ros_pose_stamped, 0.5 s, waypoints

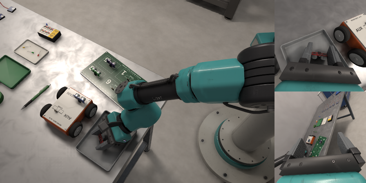R 548 -321 280, 98 6 -20, -7 -83 -56, 94. L 815 190 29, 80 24 -55, 30 -95 1, 44. Camera 706 460 783, -3 -51 -86, -100 6 0
right_pose: {position: {x: 0.5480, y: -0.3213, z: 0.2797}, orientation: {x: -0.747, y: 0.209, z: -0.597, w: 0.205}}
right_gripper: {position: 0.0940}
left_pose: {position: {x: 0.8154, y: 0.1900, z: 0.0293}, orientation: {x: -0.869, y: -0.134, z: -0.472, w: 0.068}}
left_gripper: {position: 0.0443}

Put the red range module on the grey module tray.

right_pose: {position: {x: 0.5481, y: -0.3212, z: 0.2796}, orientation: {x: -0.747, y: 0.209, z: -0.596, w: 0.205}}
left_pose: {position: {x: 0.8154, y: 0.1900, z: 0.0293}, orientation: {x: -0.869, y: -0.134, z: -0.471, w: 0.068}}
left_gripper: {position: 0.0602}
